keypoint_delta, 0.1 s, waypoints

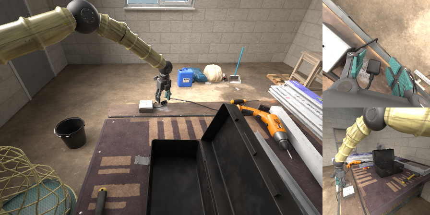R 17 612 936, -5 100 9, 86 0 50, 64. Camera 654, 1 59 80, 100 -1 0

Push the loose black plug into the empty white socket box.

R499512500499500502499500502
